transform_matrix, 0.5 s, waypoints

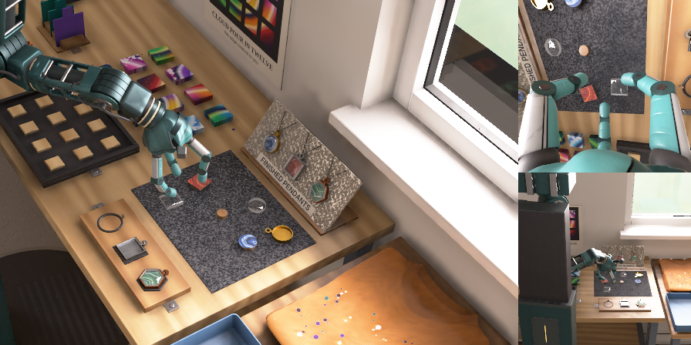R 304 -235 72, 22 -23 -95, -83 46 -31, 59, tips 0 -38 152, 33 19 152, -33 19 153. Base. Camera -185 -1383 1300, 36 62 -69, 90 -44 7
matrix: -0.506 -0.833 0.222 0.304 -0.858 0.460 -0.229 -0.235 0.088 -0.306 -0.948 0.072; gripper: 0.059; thumb: 0.000 -0.038 0.152; index: 0.033 0.019 0.152; middle: -0.033 0.019 0.153
base: 0.000 0.000 0.000

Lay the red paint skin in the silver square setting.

matrix: -0.374 -0.887 0.271 0.361 -0.925 0.333 -0.184 -0.199 0.073 -0.319 -0.945 0.062; thumb: 0.000 -0.037 0.152; index: 0.032 0.019 0.152
base: 0.000 0.000 0.001
